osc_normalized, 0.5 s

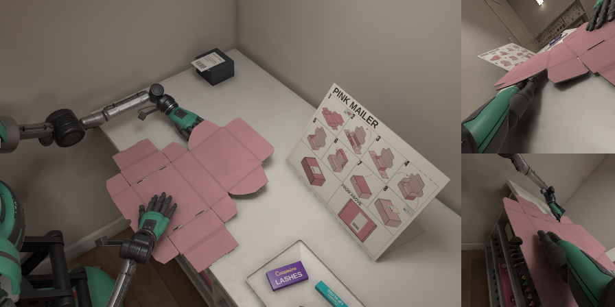R 432 -32 758, 12 24 -96, 51 82 26, 33, tips 56 104 75, 27 146 94, 5 158 97, -18 148 93, -40 123 85. L 667 259 758, 19 -33 -93, -46 80 -38, 30, tips 55 -104 74, 27 -144 97, 5 -153 102, -18 -145 97, -40 -123 85. Base. Camera 407 -716 1820, 25 61 -75, 91 -41 -2

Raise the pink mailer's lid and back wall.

[0.000, 0.000, 0.000, 0.000, 0.000, 0.000, 0.66, 0.000, 0.000, 0.000, -0.001, -0.017, 0.018, -0.002, -0.022, 0.015, 0.000, -0.010, 0.008, 0.000, 0.005, -0.013, -0.044, -0.181, 0.203, 0.001, -0.004, -0.048, 0.40, 0.012, 0.001, 0.001, -0.001, 0.007, 0.000, 0.000, 0.000, 0.000, 0.000, 0.000, 0.000, 0.000, 0.000, 0.000, 0.000, 0.000, 0.000]
